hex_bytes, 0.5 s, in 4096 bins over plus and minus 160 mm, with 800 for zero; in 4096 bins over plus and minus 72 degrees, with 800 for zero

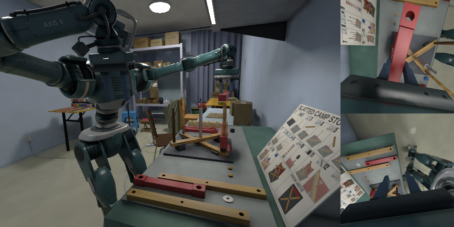R -152 39 483, 4 98 19, -96 -2 28, 43. L 268 72 802, -7 99 -16, -91 0 41, 31. Base. Camera 375, -1 19 98, 100 3 0

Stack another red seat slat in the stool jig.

8008008008008008009B870D82380481480576EFFF800800800
